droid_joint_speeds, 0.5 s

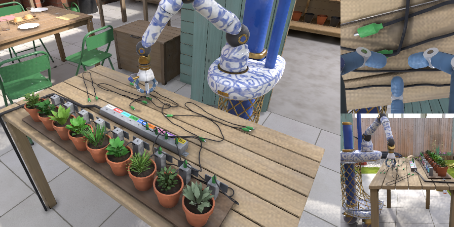R joints 36 45 -14 105 19 32 70, 374 -334 26, 1 1 -100, -67 -74 -1, 32, tips 0 -24 133, 21 12 133, -21 12 132. Torso joints 560. Base. Camera 1229 480 736, -64 -49 -58, -60 80 -1

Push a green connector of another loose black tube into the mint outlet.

[0.08, -0.10, 0.12, -0.04, -0.22, 0.09, -0.50, 0.77, 0.000, 0.000, 0.000, 0.000, 0.000, 0.000, 0.000, 0.000, 0.000, 0.000, 0.000, 0.000, 0.000]
